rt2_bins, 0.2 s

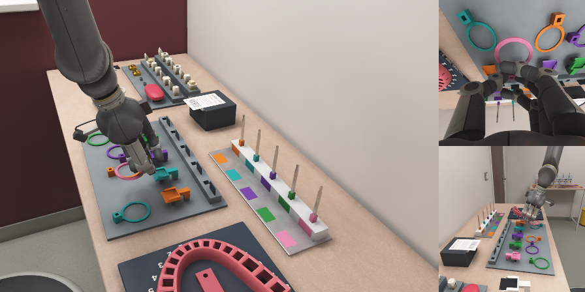R 497 141 956, 30 19 -94, -41 91 5, 10, tips 0 -18 175, 30 -12 158, 0 15 177, -30 -12 158. Base. Camera 722 -515 1463, -8 83 -56, 99 12 4

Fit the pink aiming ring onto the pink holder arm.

0 163 118 140 128 128 132 255 128 128 128 128 128 128 128 128 128 128 128 128 128 128 128
